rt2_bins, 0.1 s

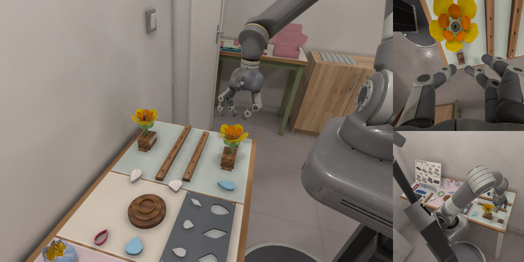R 445 -124 174, 0 0 -100, 100 8 0, 18, tips 0 -17 176, 30 60 178, 0 25 178, -30 60 178. Camera 138 591 602, 48 -67 -57, -80 -60 5

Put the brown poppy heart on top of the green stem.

0 131 121 117 128 128 109 225 128 128 128 128 128 128 128 128 128 128 128 128
